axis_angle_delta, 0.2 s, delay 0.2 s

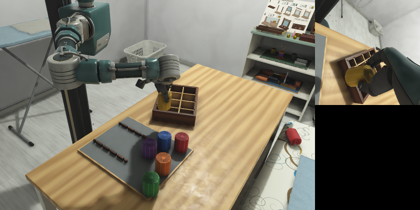R 498 -235 171, 19 24 -95, -61 79 7, 35, tips 17 21 125, 21 72 126, 4 71 126, -10 40 66, -21 39 59. Base. Camera 688 -1043 689, -21 80 -56, 96 28 4

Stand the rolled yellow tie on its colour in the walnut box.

position: 1.2 11.0 -2.7; rotation: 0.10 -0.04 0.99 11.3; gripper: 3.2; thumb: 0.0 0.2 -0.1; index: 0.0 -0.2 0.0; middle: 0.0 -0.1 0.0; ring: 0.0 0.0 0.0; little: 0.0 0.0 0.0
base: 0.0 0.0 0.0
